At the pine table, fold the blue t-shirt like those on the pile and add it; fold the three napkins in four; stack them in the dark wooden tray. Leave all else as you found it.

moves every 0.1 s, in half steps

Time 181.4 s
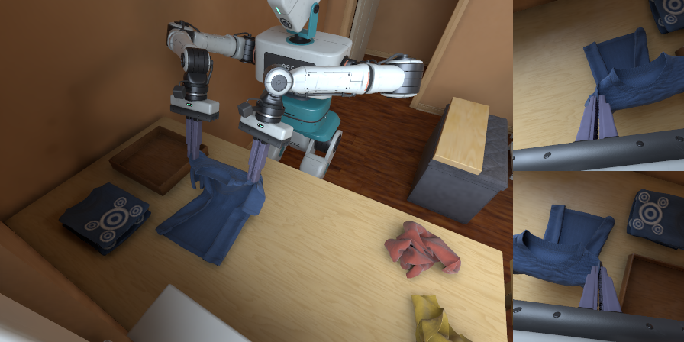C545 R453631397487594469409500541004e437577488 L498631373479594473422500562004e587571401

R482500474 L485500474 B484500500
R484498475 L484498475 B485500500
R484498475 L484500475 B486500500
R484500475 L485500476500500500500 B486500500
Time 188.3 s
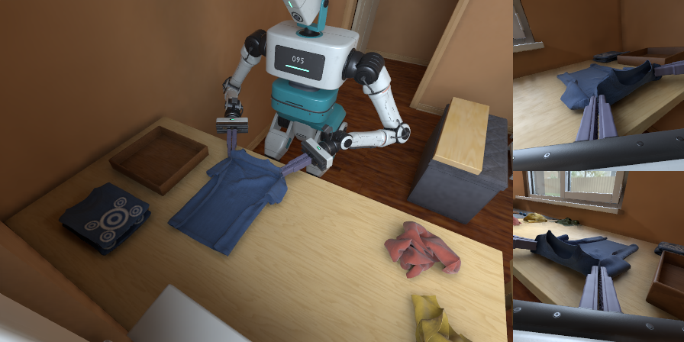C545 R477664437503518402400500497004e468669576 L522664413413517454453500588004e648666474

hold
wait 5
R499502502500500500512 L500502500500500500512
R499502502500500500526 L502502501500500500526
R499502502
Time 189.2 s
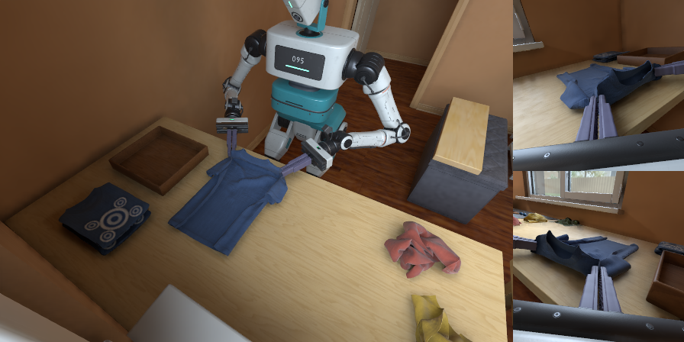C545 R477664437503517402400500497004e468669576 L522664414413517454453500588004e648666475

R501502503 L504502502
R501500507 L507502504
R501498512 L511498506
R500496518 L514494508
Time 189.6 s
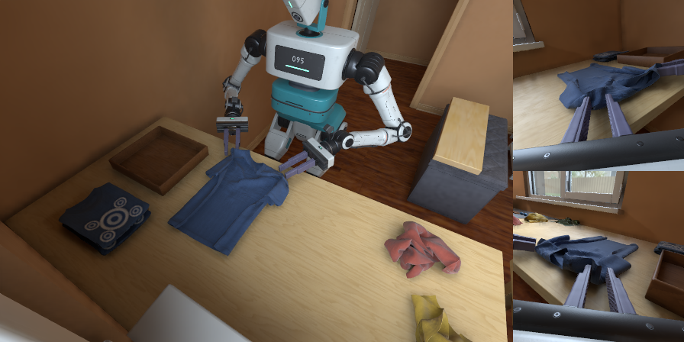C545 R477664439503518402400500497030e468669578 L524664414413518454453500588030e650665476

R500492521 L518490509
R499486522 L521486511
R498486524 L521486511
R499490515 L512490507
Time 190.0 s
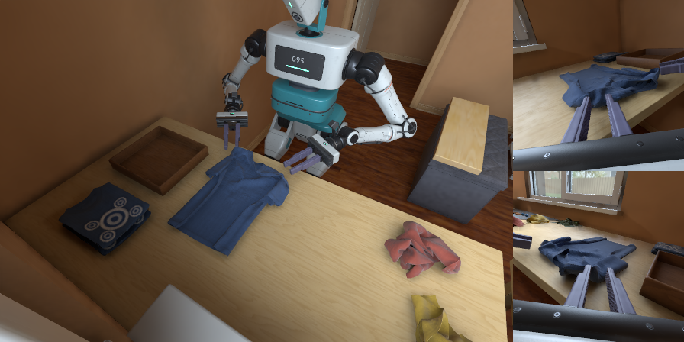C545 R476661444503518402400500497030e467666583 L528661417413518454453500588030e654662478

L504496502
hold
hold
hold
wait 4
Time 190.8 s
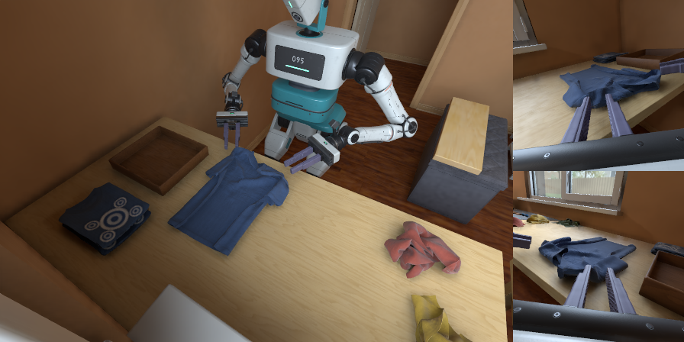C545 R476661444503518402400500497030e467666583 L528661417413518454453500588030e655662478

R499492497504500500500 L497492494503502495500
R497482494512500499503 L492482485506502489503
R491472486522500501500 L487470473509500482500
R489464483530500500505 L483464464513498475505e454496391
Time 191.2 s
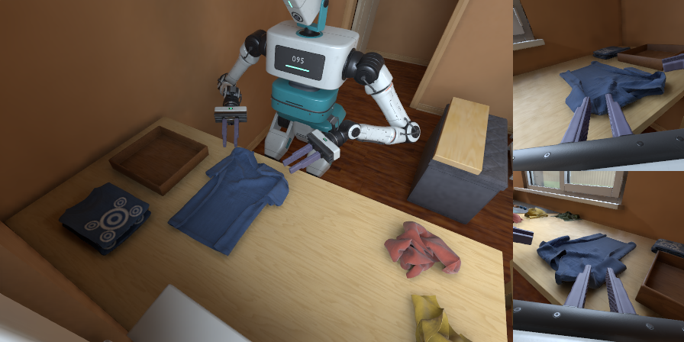C545 R475656442502529404400500498035e461665577 L526656412415529456454500589033e652661467

R488464480532502499500 L484464462515496472500e435492384
R488468480532504499500e434470390 L485468465518494471500e425484390
R487472477532506499500e436454386 L488472464517492473500e416478398
R485476474532510499504e445446382 L488472464517492473504e411472407
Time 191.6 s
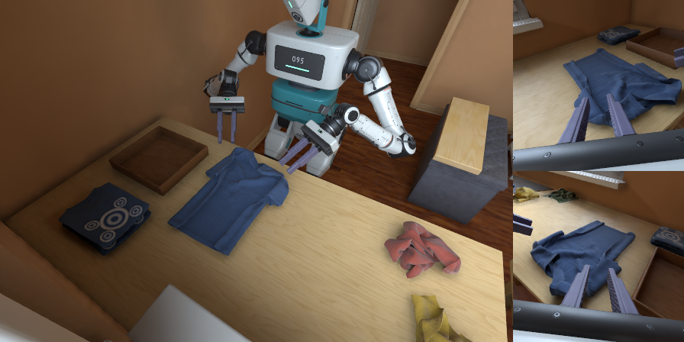C545 R473650438500549413400501501035e447659553 L523650405424549457450499587035e637658443

R486476472532510499500 L488474467517492473500
R486476472532508499500 L487476468515492472500
R487482473530508498500e486442399 L489482474514490474500e421446435
R490488476531510496500e485432417 L492486482516490474500e437438444
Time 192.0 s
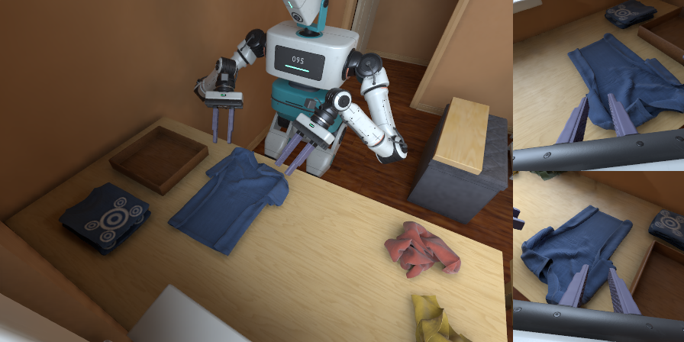C545 R470645431494569427400501508039e442647528 L520645399440569460444500583039e618648425

R493490483531510496500e488430430 L494490490518490475500e446436453
R498494487530510495500e494434440 L494494494519490476500e451438460
R498496490531510494500e497438446 L494496499519490476500e452440467
R499496488531510494500e502436449 L494496499519490476500e452440475
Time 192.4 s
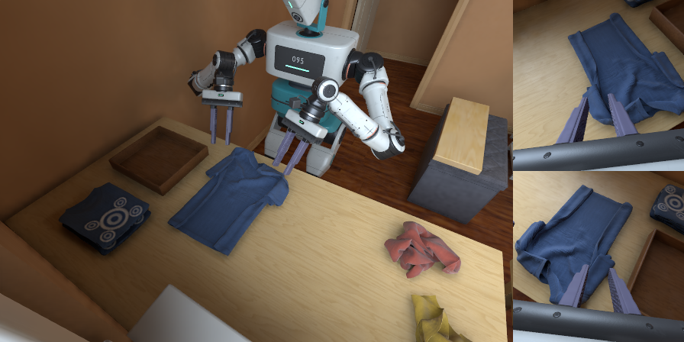C545 R469644428492586449402501517039e441632514 L519644397460586468437499577039e607634416

R499496488528510494500e508438452 L492496498519490476500e452442479
R499498488528510494500e509440457 L491498500519490476500e454444484
R500498491525508495500e510444464 L493498501518492480500e463450489
R500498491521506495500e511452472 L495496502513494484500e474456493
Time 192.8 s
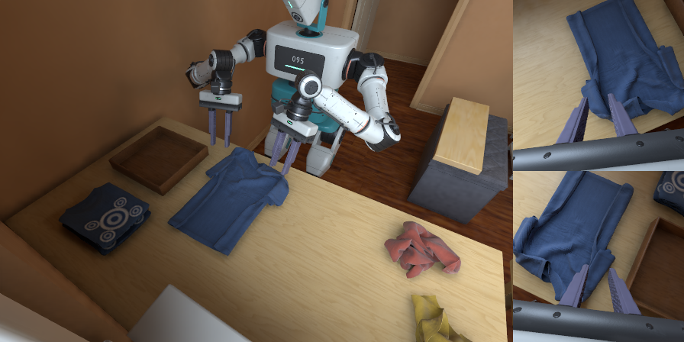C545 R469643425492595469403500524039e443618504 L517643397477595479431500573039e597622412

R501498494515504497500e508466481 L496498500508496489500e482466495
R500498496510504498500 L496500500506498494500
R501500498 L497500501504498497500
hold
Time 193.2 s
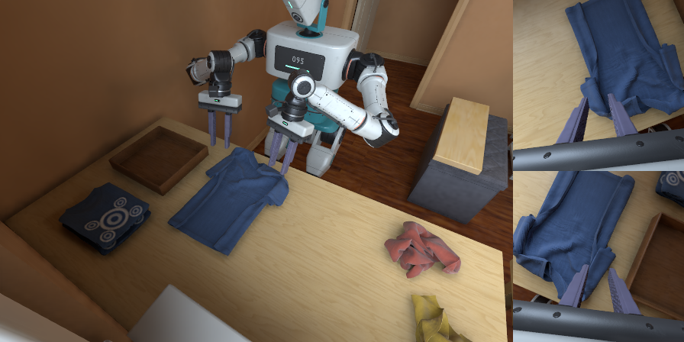C545 R469643425493597475404500527039e445613501 L517643397482597482430500571039e593617412

hold
hold
R504500502501506498500e495490504 L499500502502494501500e505492498
R508500506503512495503e495486504 L498500508504488500500e504484497
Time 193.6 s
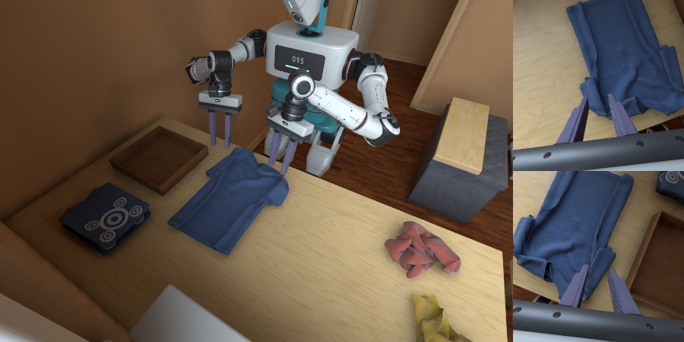C545 R470643425493597476405501530039e444612501 L516643397482597482427499569039e594616412

R511502513502520492500e495486504 L495502513509480500500e499484497
R517504516504528488500e493484505 L491504518512472502500e494484499
R520504518505532487500e495482504 L490504519512468502500e492480498
R520502518504532488500e494482506 L492504519513468500503e496480498
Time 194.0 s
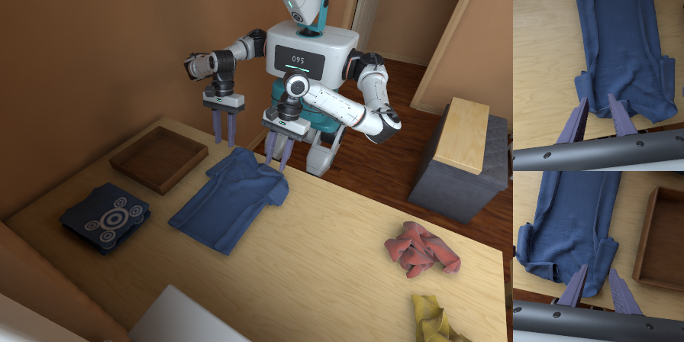C545 R474644429497598480413507550042e443609502 L515644401484598487414493551039e593612411

R520504518504532488500e494482506 L492504519512468502500e496480498
R518506517505532487500e494482508 L492506519512468502500e501482498
R517506516505532487500e494482508 L493506517512468502500e501480498
R517506516507532488500e494482508 L493506517513468500500e498482499
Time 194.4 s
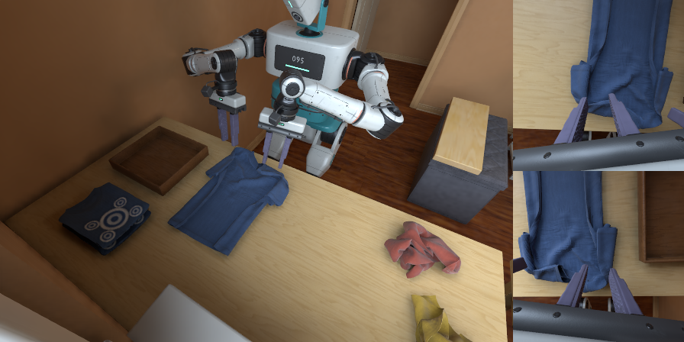C545 R478645432501599484429512570042e441605504 L513645405486599493405488527042e592608411

R518506514505532487500e493482510 L492506516513468500500e503482499
R517508516505532487503e492486511 L493508517512468502500e505484498
R515508515504532488500e493496510 L494508515512468502500
R514508512504532488500e494508506 L495508513512468502500
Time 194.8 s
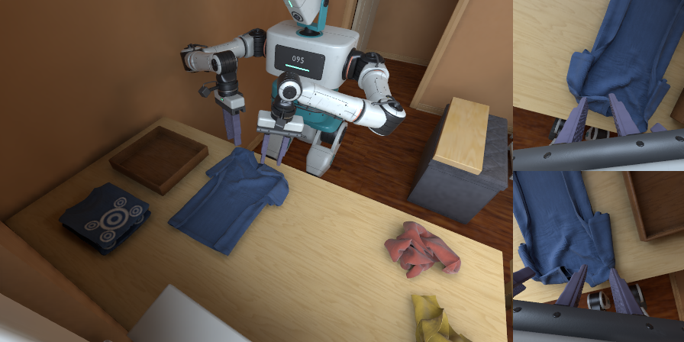C545 R481646436506599486450515586045e440602506 L512647408485599499401485501042e593605411

R514510512505532487500e494512506 L493508512512468502500
R514510512507532488500e494508506 L495510513513468500500
R512510511507532488500e494508506 L495510513515468501500
R512510511504532488500e493512510 L494510511512468502503e500510500
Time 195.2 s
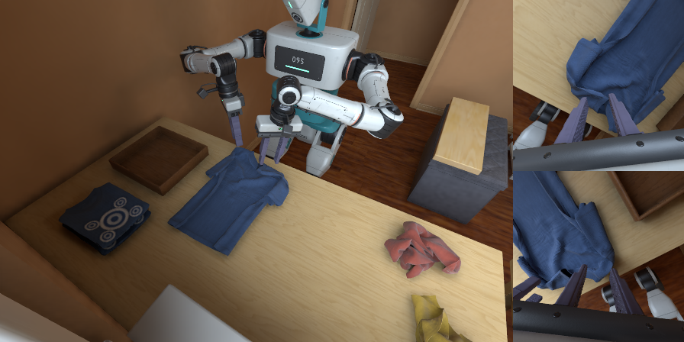C545 R484649438513599488475515596045e439604507 L510649411484598505404485475042e592607411

R510510510504532488500 L495510509512468502500
R510510510505532487503 L494510511512468502500
R510512507505532487500 L495512509513468500500
R508510506504532488500 L498510508513468500500
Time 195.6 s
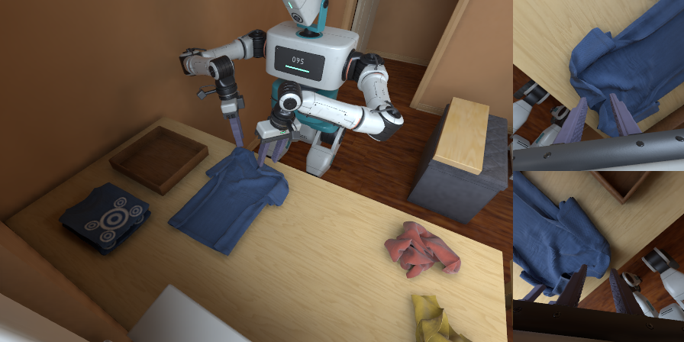C545 R486651440518598488498513599045e437607510 L509651413481598510412488454045e593610411

R508510506504532488500 L498510508512468502500
R506512506505532487504 L496512507512468502500
R506512506505532487500 L497512505512468502500
R504512505506532489500 L498512504512468502500
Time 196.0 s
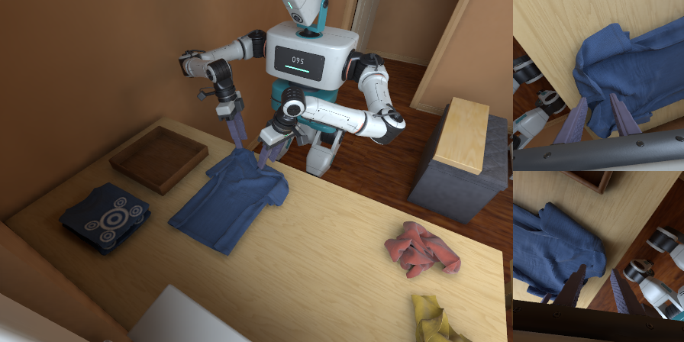C545 R487653441524596486524508597049e435610513 L509654415476596514427492432045e596613411

R505512503506532489500 L500512504513468500500
R504516502504530488500 L499512502513468500500
R501522503504526488500 L499520502511472501500
R500528500503522490500 L499530502508480502500
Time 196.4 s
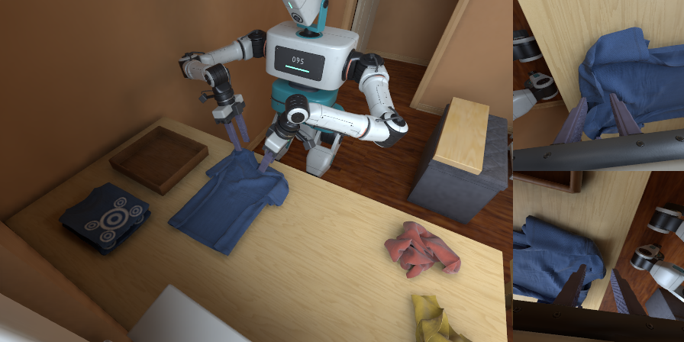C545 R488657442529594484546502589049e434614516 L508657415472594517445499416045e599616411

R500538500 L500536500504488500500
R500544500500504500500 L500540500
R500538500 L500534500
R500524500 L500524500
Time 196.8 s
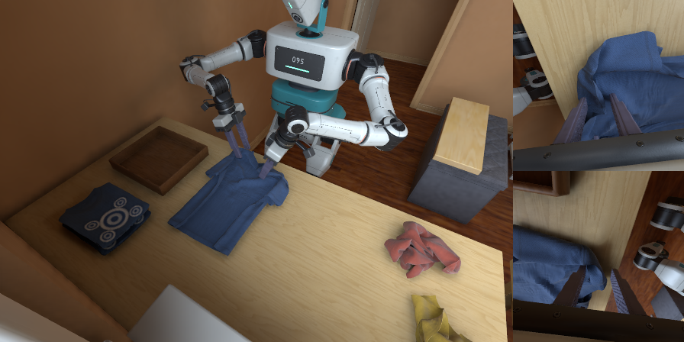C545 R488666442529594482551500586049e433618518 L508666415471594517450500413045e601620412

R500512500 L500512500
hold
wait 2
R500500500500500500481 L500500500500500500490
L500500500500500500490
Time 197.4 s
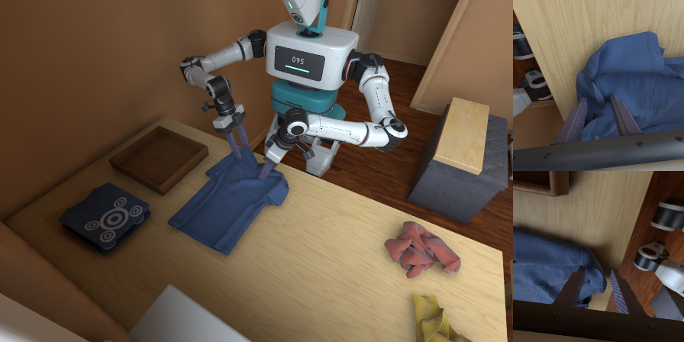C545 R488667442529594482551500586049e433619519 L508667415471594517450500414044e601621412

L500500500500500500490
L500500500500500500494
hold
hold
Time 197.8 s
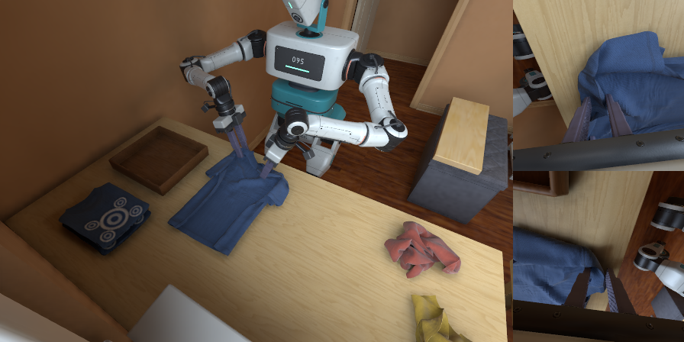C545 R488667442529594482551500586030e433619519 L508667415471594517450500414029e601621412

hold
hold
R500500500500500500490 L500500500500500500490
R500500500500500500490 L500500500500500500490
R500500500500500500490 L500500500500500500490
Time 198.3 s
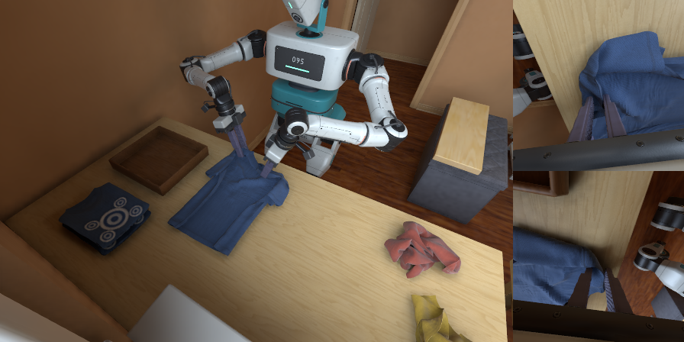C545 R488667442529594482551500586020e433619519 L508667415471594517450500414019e601621412

R500500500500500500490 L500500500500500500490
R500500500500500500490 L500500500500500500490
R500500500500500500490
R500500500500500500492 L500500500500500500492
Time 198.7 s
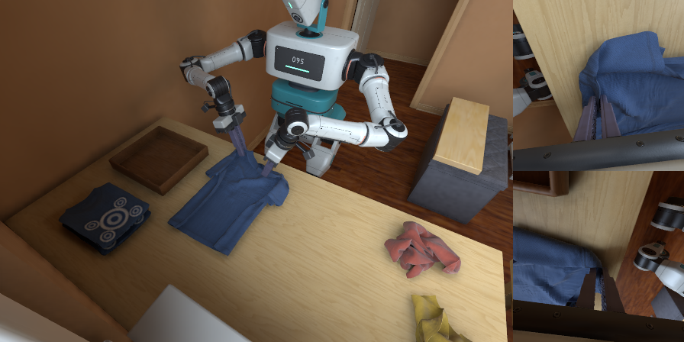C545 R488667442529594482551500586010e433619519 L508667415471594517450500414007e601621412

R500500500500500500495
R500500500500500500495 L500500500500500500495
R500500500500500500495
hold
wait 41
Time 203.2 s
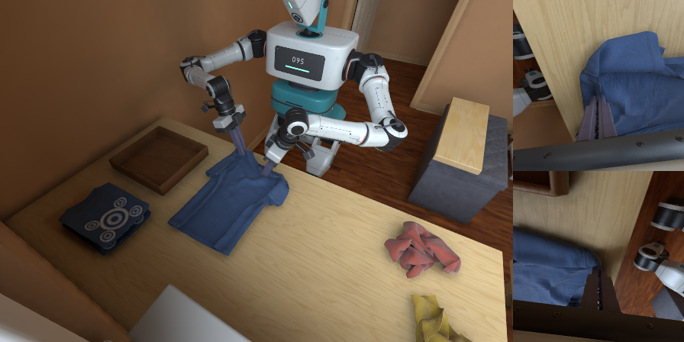C545 R488667442529594482551500586003e433619519 L508667415471594517450500414003e601621412

R501498503499500502500 L503496504497500501500
R503496504496500503500 L507494508495500504500
R503494506493500505500 L513490514493500505500
R504492509490500506500 L519488519490500506500
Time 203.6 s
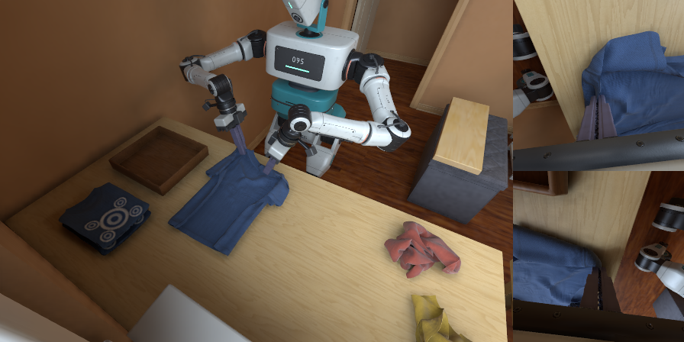C545 R489666443527594480551504586003e433618520 L510665417468594514450496414003e604621412

R507492513487500507500 L520488522489500508500
R508494511487500507500 L520490522489500508500
R508496511489500508500 L520494522487500507500
R507498513487500507500 L522498523487500507500
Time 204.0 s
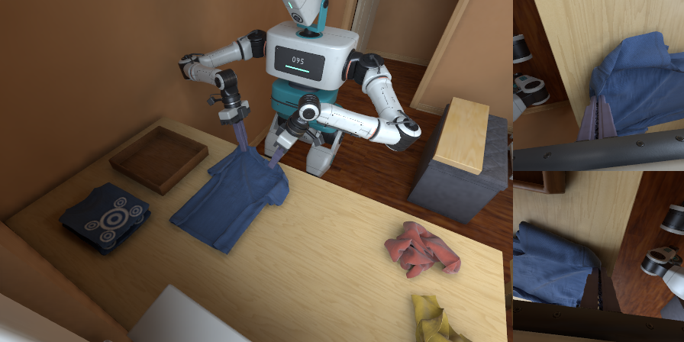C545 R490665445522593471550515585003e431618524 L514663422463593505451485414003e612621412

R507500513485500508500 L522500523485500508500
R508502511484498509500 L520502522484500509500
R508502511483498511500 L520506522484500509500
R508502511483500511500 L520508522484502509500
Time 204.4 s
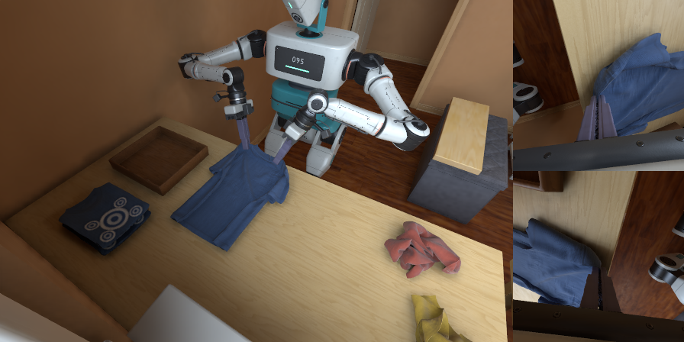C545 R492665448516590459548529583003e430619529 L519664427457590493452471417003e619621413

R508504511484500509500 L518510521484502509500
R508506511486500509500 L519510519484500509500
R504506509486500509500 L516510517486500509500
R503504506489500508500 L512510516490500506500
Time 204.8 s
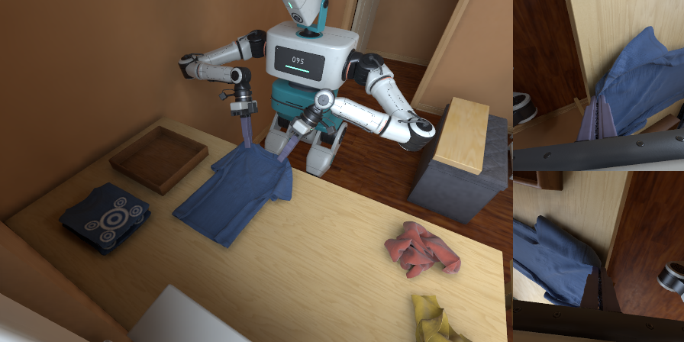C545 R493666450510585448546543578003e429621532 L523666432450585483454458422003e625624415

R503504506493500505500 L509508509491500504500
R503504504496500503500 L506506506494500503500
R502502501497500501500
hold
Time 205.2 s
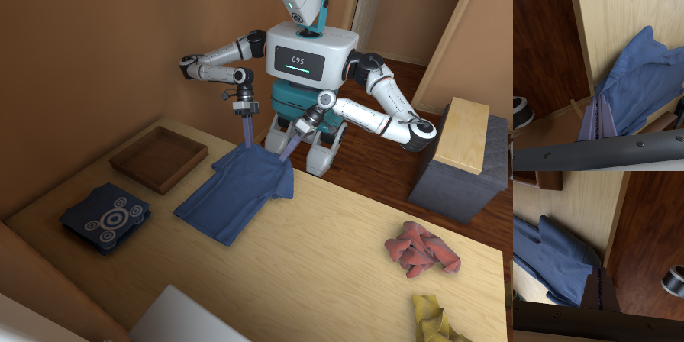C545 R494667451508583445545547576003e429622533 L524667434448583479455453424003e626625416

hold
hold
R499500502500500500515 L500500500500500500516
hold
L502500501
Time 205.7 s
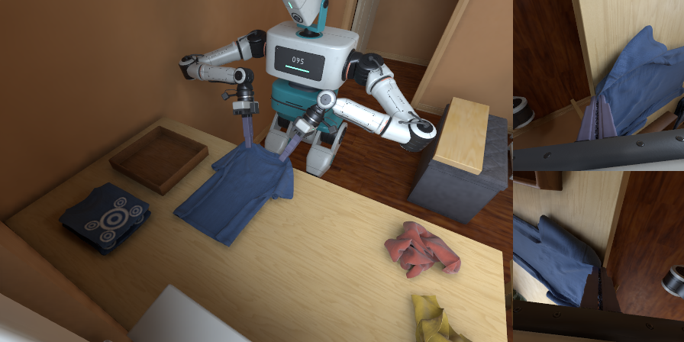C545 R494667451508583444545547576003e429622533 L524667434448583480455453424003e626625416

hold
hold
hold
hold
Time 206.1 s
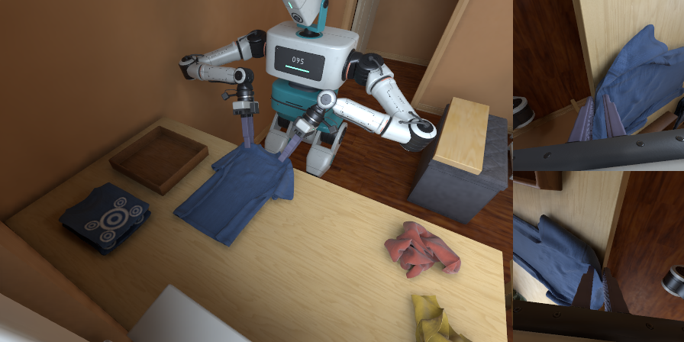C545 R494667451508583445545547576018e429622533 L524667434448583479455453424019e627625416

hold
R500498500500500500516 L500498500500500500516
hold
R501494503500500500518 L502496501500500500518
R499490506 L506490501
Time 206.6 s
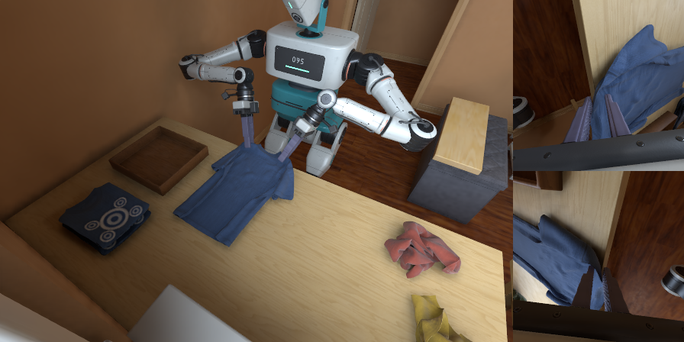C545 R494666452508583445545547576023e429622533 L525666434448583479455453424036e627625416

R497484510 L512484504
R499478515 L515478506
R498474517 L512476504
R497470519 L506484501
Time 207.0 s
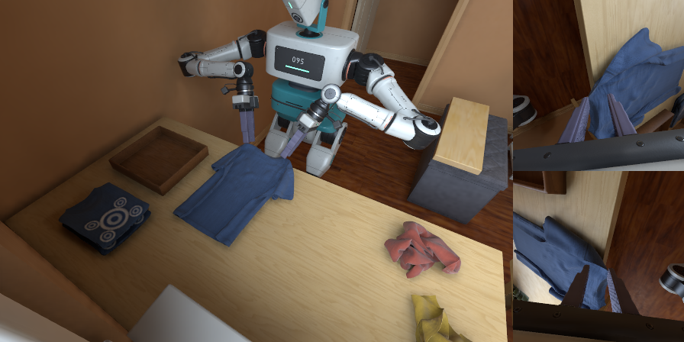C545 R493662455508583444545547576036e428619535 L527662435448583479455453424037e628622416

R498474517
R500486509
L500500500
hold
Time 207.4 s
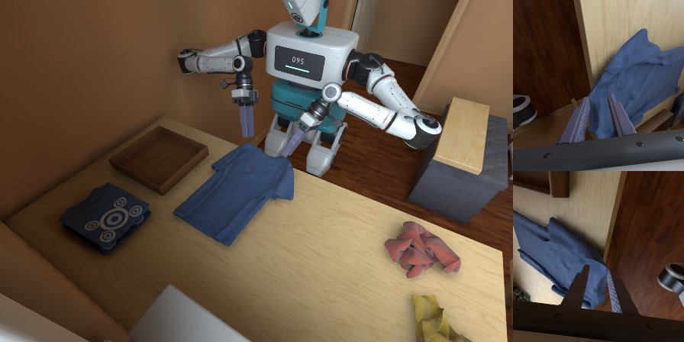C545 R493658457508583445545547576036e427617536 L528661435448583479455453424037e629622416

hold
hold
R491492495505500498500 L501492489505500496500
R480484487511502497503 L503482477510500494503
R465476477516502495500 L506472460517500489500
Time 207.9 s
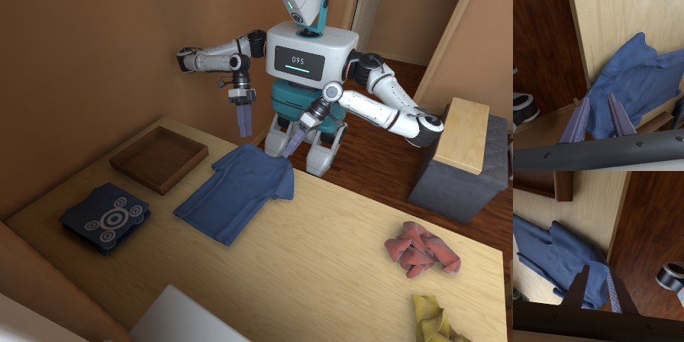C545 R491656455508585448546543578036e427616535 L528659432450585482454457422037e629620416

R452470470521502491504 L507466445524500485500
R448474466524502488500 L503470438526500485500
R450482462525504491500 L503480436525498486500
R448490454524508493500 L503490431523490492500
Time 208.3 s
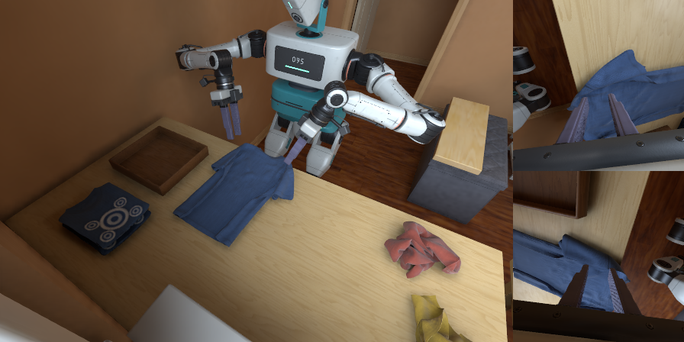C545 R479651446514593466551523583040e428611530 L529653417461592501452480415040e627615414

R446498448522514493500 L502498424522480498500
R445502446521518495500 L499500420520478501500
R445504446520518497500 L498500424518478500500
R452504450517514498500 L496500435514480499500
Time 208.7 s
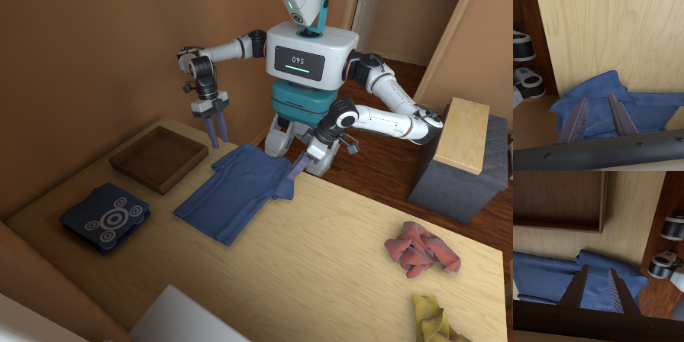C545 R467651434515597480561506579040e433608517 L529653400460591509467495406040e625616414

R463506460514510499500 L497500446510484498500
R473504470509508500500 L498500461506490501500
R482504479504506500500 L499500472504494500500
R492502489502504501500 L499500486503496499500
